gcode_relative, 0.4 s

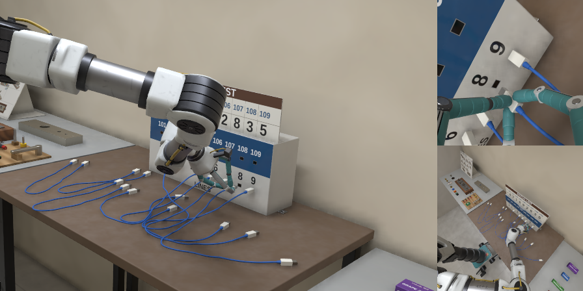R 690 -239 72, 76 1 -65, -65 -1 -76, 6, tips 0 -4 196, 11 4 198, -11 4 198. Base. Camera -512 -1253 646, 72 64 -28, 68 -73 7

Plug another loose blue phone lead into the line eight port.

G91 G1 X7.6 Y-0.3 Z0.9 A-0.1 B-1.4 C-1.0 S7.0
M100 (index) 0.0 0.3 0.1
M100 (middle) 0.0 0.3 0.0
